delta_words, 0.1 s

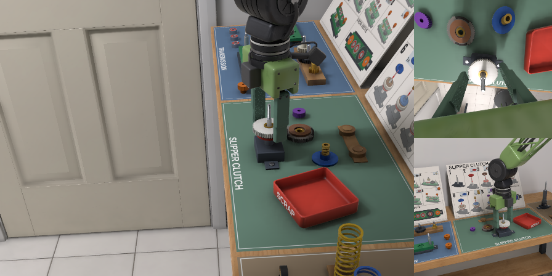R 83 479 791, 0 100 0, 39 0 -92, 67. Camera 534, -3 53 85, 100 6 0

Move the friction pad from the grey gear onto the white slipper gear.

R up 25
